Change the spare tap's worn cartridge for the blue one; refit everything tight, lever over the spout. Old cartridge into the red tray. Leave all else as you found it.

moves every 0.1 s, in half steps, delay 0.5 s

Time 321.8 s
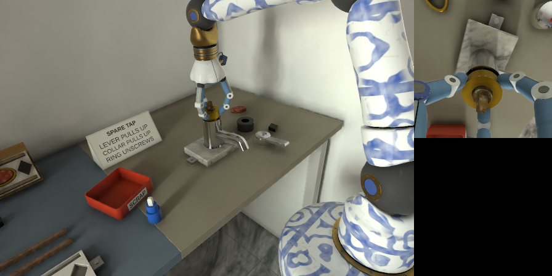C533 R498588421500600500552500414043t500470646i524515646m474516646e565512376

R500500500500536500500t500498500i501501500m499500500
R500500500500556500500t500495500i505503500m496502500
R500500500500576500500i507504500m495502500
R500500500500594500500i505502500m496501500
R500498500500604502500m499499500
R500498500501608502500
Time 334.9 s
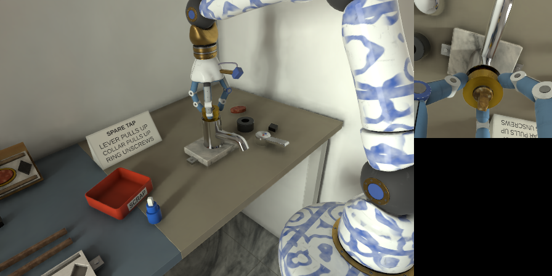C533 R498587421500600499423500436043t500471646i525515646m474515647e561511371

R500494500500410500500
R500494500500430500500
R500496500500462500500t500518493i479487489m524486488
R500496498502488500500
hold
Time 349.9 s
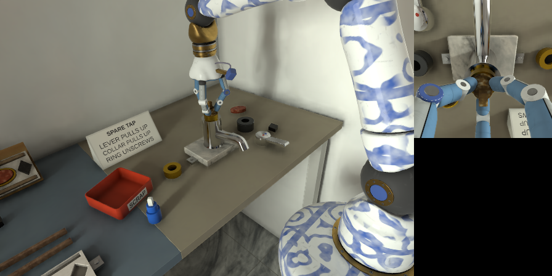C533 R497585421500600499402500479017t500483646i514509647m486508646e558510369

R426492441
R410520429
R400528422
R400524420
R400522420
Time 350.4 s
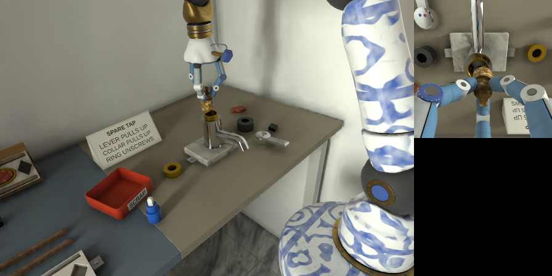C533 R492573417500600500402500479017t500483646i514509646m486508646e557510367

R402522421
R402528423
R403536423
R410552429
R422566438
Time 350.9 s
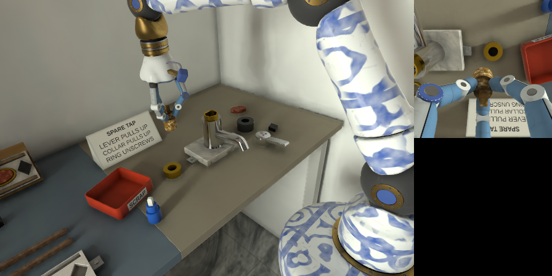C533 R466578396501600500402501479017t500484646i514509646m486508646e542516368

R448568459
R474558481
R491534496
hold
hold
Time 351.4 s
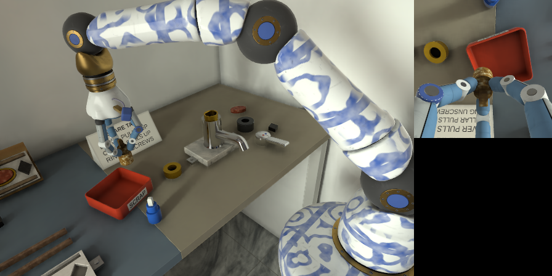C533 R442591377501600500402501479017t500484646i514509646m486508646e522530364

hold
R500518500
R500536500
R501538502
R502532500
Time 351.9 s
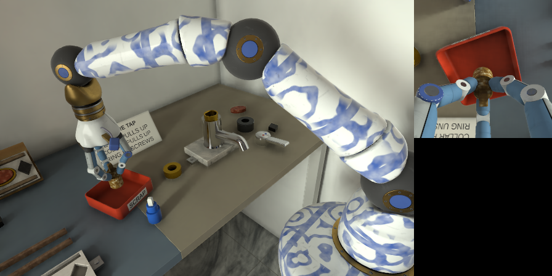C533 R438599374500600500402500479017t500484646i514509646m486508646e519533364

R500524500
R500516500
R500508500
hold
Rt500521489m524485483
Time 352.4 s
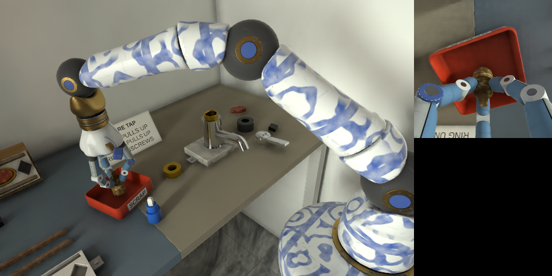C533 R438606374500600500402500479017t500484646i514509646m486508646e518533365

Ri475483482
Rt500516492i481487487m519488488
Rt500506498i493495497m507496497
R500500500t500499500i500501500m500501500
Ri501501500m499501500
Rt500499499i502501500m499501499
R500500498t500498500i502501500m499501500
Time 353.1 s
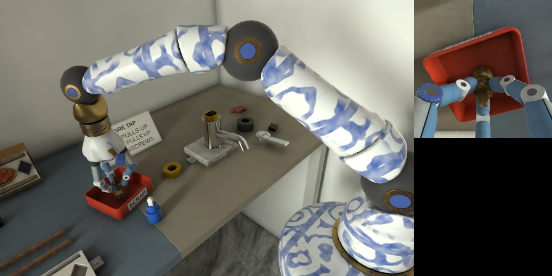C533 R438608374500600500402500479017t500483646i514509646m486508646e518534365

R500496498t500495500i505503500m496503500
R500482500t500492500i506503500m493504500
R502462499500496500500t500494500m494503500
R510438492500482500500m497502500
R523424483500468500500
R551442461500458500500i501500500
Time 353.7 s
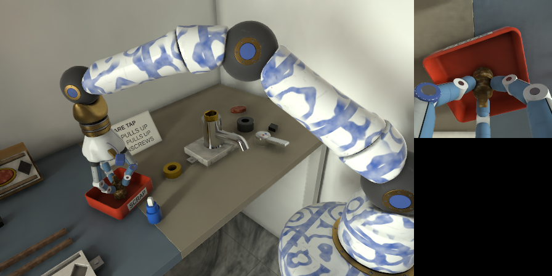C533 R438608374500600500402500479025t500479647i518511647m483510646e518534365

R577470438500452500500
R592492428500450498500
R589510431500452498500
R563528452499462498500
R535536474499474498500
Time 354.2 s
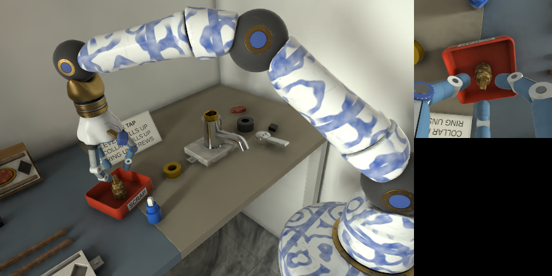C533 R444594369500600500409500459037t500473647i522513647m477513646e525526363

R513528489499486498500
hold
hold
hold
R504510501t500502499i497498499m502498499
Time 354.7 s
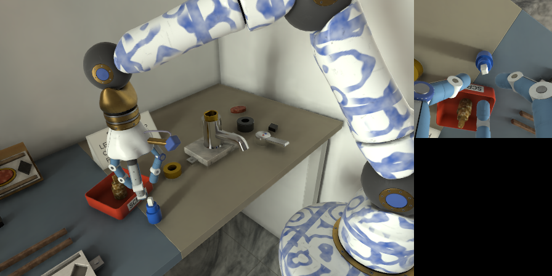C533 R462598355500600500431500428037t500473647i523513647m477513646e541514358

R508520500t500506498i493496497m506496498
R506526499t500502499i498499499m502499499
R502526500t500504499i495497498m505497498
R498526500t500498501i503502501m497502501
R500524500t500500502i501501502m499500502
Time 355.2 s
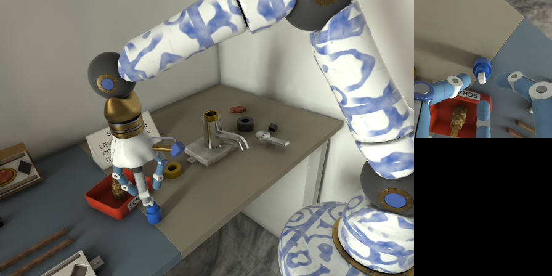C533 R463600354500600500432500426036t500474647i522513647m478513646e541514358

R500520500t500502501i499500502m501500502
R500516500t500504500
R500508500t500506500i496497500m504498500
Rt500505500i495497500m504497500
Rt500505500m504497500
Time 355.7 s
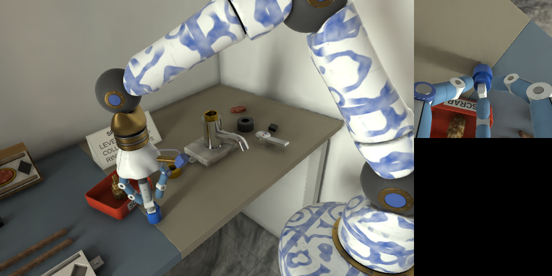C533 R464607354500600500432500426030t500476646i520511646m480512646e540515359

R500500500t500499500i495497500m500499500
Rt500503499i496498498m504497498
Rt500508496i491495495m510494495
Rt500510496i491495494m512494494
hold
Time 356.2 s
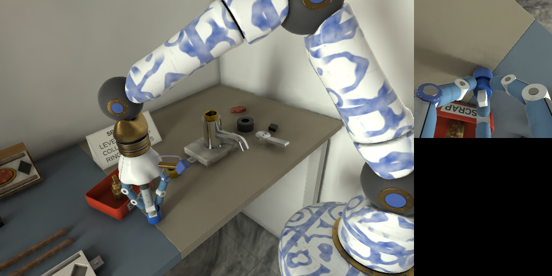C533 R464609354500600500432500427021t500482647i515509647m483510647e539515359

R500498500
R500488500m510493495
R500472502
R503440505500506500500
R509412513500516500500
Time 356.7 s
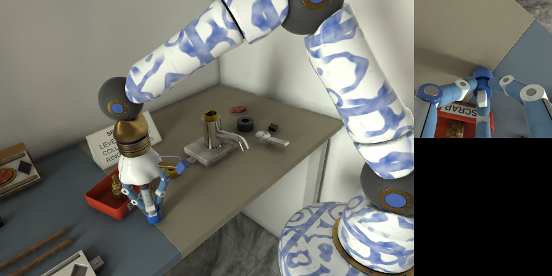C533 R464609354500600500432500427018t500483647i514508646m484510647e539515359

R522400538500524500500t500509496i490494495m511492494
R533406566500530500500t500510495i488493494m513491493
R546428591500532500500t500511495i487493493m514491492
R556450606500532500500
R560468616500534498500
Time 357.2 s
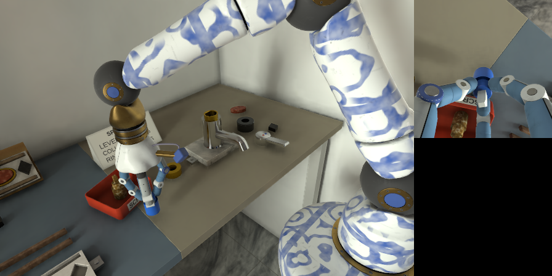C533 R464597356500600500428500430018t500483647i514508646m484510647e543513357

R560478617500534498500
R560484617500532498500
R562486618500534500500
R562486618502534500500
R559488613502532499500
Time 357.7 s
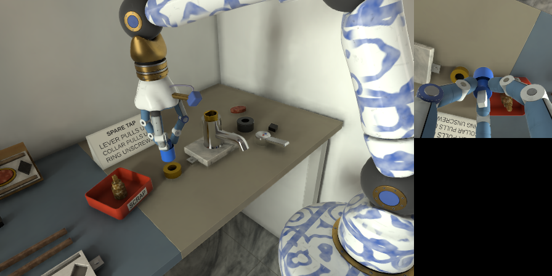C533 R475580377499600500413499451018t500483646i514508646m484510647e553508356

R546496591500524498500
R533504566500516498500
R519504533502508500500
R506502510502504500500
hold
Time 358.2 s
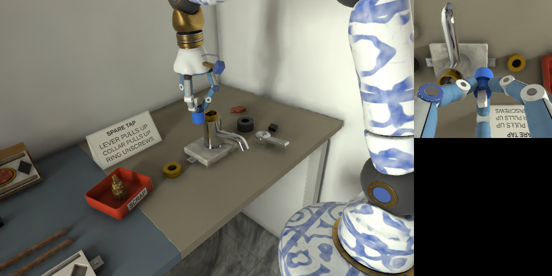C533 R493576412500600500401500484018t500483646i514508646m484510647e559508363

hold
hold
hold
hold
hold
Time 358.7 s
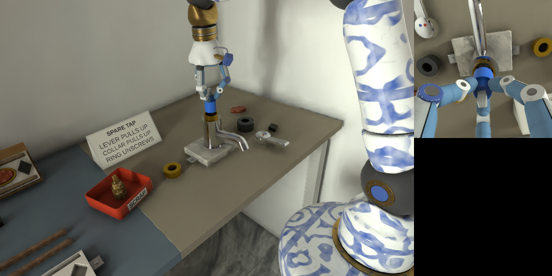C533 R498576421500600500400500492018t500483646i514508646m484510647e559510367

hold
R500504500e505502505
R500510500
R502514500
R500514498
R500512500
R500512500
hold
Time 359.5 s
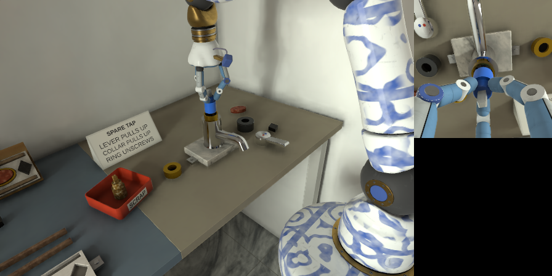C533 R498578421500600500400500492018t500483646i514508646m484510647e559510367

hold
R500506500
hold
R500508500
R502518500
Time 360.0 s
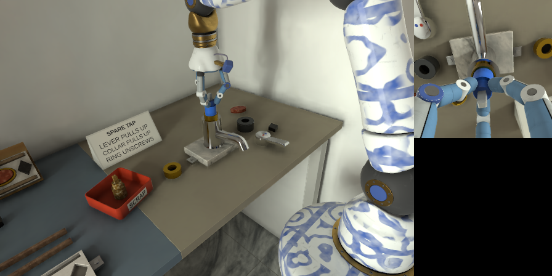C533 R498580421500600500400500492018t500484646i514508646m484510646e559510367

R502532500
R500538500
R500538500i489493494m513490493
R500526500
hold
R502514500i487492494m514491493
hold
Rt500508497i490494495m511493495
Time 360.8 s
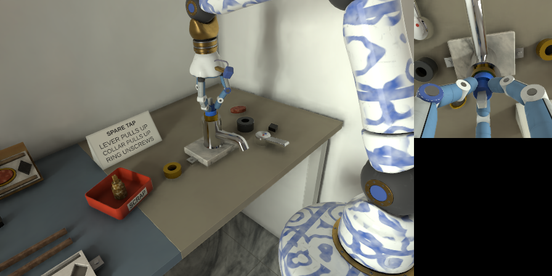C533 R498585421500600500400500492018t500484646i513508646m484509646e559510368

R502508500t500502499i497498499m504497499
R502502500t500499500i501500500m499500500
Rt500498500i501500500m499500500
Rt500498500i501500500m499500500
R500502500t500497500i502501500m498500500
R500498500
R500486500t500492500i507504500m493504499
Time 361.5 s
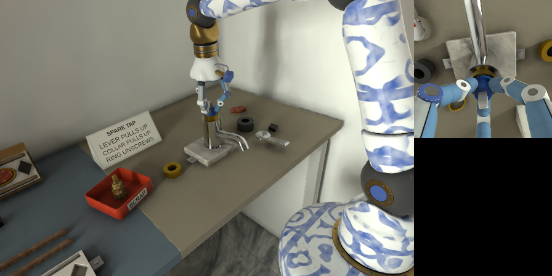C533 R498586421500600500400500492020t500483646i515509646m483511647e559510368

R500470500500498500500t500487500i512506500m489506499
R500444500500490500500t500483500i516508500m485508500
R495428495500480500500t500487500i513507500
R473444475500464500500
R447474454500446500500m498502500
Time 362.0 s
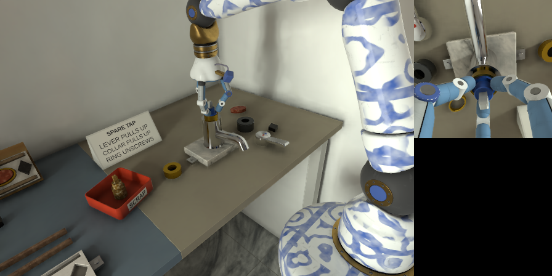C533 R498585421500600500400500492028t500479646i518511646m480512646e559510368

R425496435500428498500
R416510424500418498500
R412528421498418500500
R419546429498430501500
R439574446500458502500
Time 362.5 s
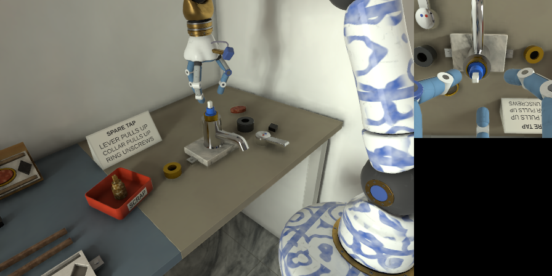C533 R492572415500600500406500466062t500461646i534519646m466519646e558510367

R461600466
R481616483
R495618495
R502594500
R501568502500500500500
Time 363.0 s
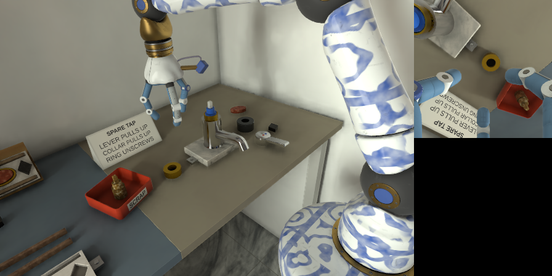C533 R471582397500600500445500416063t500461646i534520646m466520646e547514369

R502536500
hold
hold
hold
R500514502t500501500i498499500m501499500
